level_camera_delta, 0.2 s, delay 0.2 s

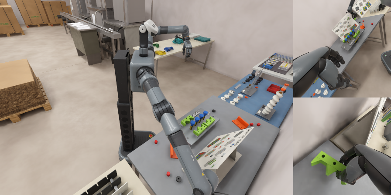R 267 834 180, 26 96 12, -64 26 -73, 19, tips 17 29 123, 25 65 124, 6 64 124, -13 40 60. L 400 488 1347, 0 100 0, -30 0 95, 47, tips 17 -15 124, 26 -78 124, 6 -78 125, -13 -40 66. Base. Camera 898, 1 61 79, 100 -2 0

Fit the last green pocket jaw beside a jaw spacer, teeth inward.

R501480500500500500485t503527490i499484494m500484493r500501498 L500500499500500500499t500500500i500500500m500500500r500500500 B500500500
